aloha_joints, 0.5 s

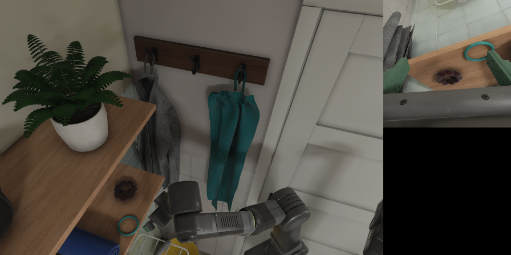R joints -88 25 31 -25 109 52, 225 487 1510, 40 19 -90, -42 91 0, 110. Torso joints 536. Camera -175 576 2275, 64 -31 -70, -43 -90 0
[-1.534, 0.431, 0.547, -0.434, 1.908, 0.903, 1.00, 0.536]

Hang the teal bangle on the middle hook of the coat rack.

[-1.583, 0.498, 0.461, -0.490, 1.862, 0.855, 1.00, 0.536]
